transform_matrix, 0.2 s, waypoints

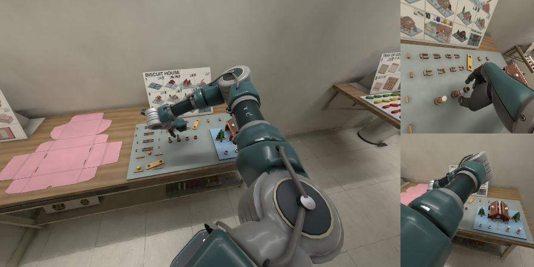R 552 -298 82, 0 -3 -100, 21 -98 3, 21, tips 15 22 124, 15 72 126, 6 44 74, -10 40 66, -21 40 59. Base. Head -43 49. Camera 111 -58 631, 48 -45 -75, -68 -73 0
matrix: 0.977 0.212 0.002 0.552 0.212 -0.977 -0.031 -0.298 -0.005 0.031 -1.000 0.082; gripper: 0.021; thumb: 0.015 0.022 0.124; index: 0.015 0.072 0.126; middle: 0.006 0.044 0.074; ring: -0.010 0.040 0.066; little: -0.021 0.040 0.059
base: 0.000 0.000 0.000
head: -0.750 0.849

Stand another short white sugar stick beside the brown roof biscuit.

matrix: 0.978 0.208 0.002 0.551 0.208 -0.977 -0.034 -0.298 -0.005 0.034 -0.999 0.066; gripper: 0.012; thumb: 0.015 0.027 0.124; index: 0.015 0.065 0.126; middle: 0.006 0.045 0.073; ring: -0.010 0.041 0.065
base: 0.000 0.000 -0.001
head: -0.748 0.849
